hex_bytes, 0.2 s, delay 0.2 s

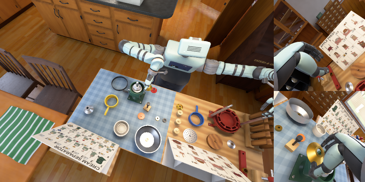R 105 770 440, 1 100 -1, -58 0 -81, 33, tips 12 8 92, 12 71 93, 5 38 53. L 705 611 209, -14 94 -31, 38 34 86, 28, tips 13 -19 105, 20 -60 105, 6 -60 106. Base. Camera 970, 3 88 47, 100 -3 0

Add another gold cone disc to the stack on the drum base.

68C88D7437E9803843C82800800800800800800800800800800800800800800800A77800800800800800800800800800800800800
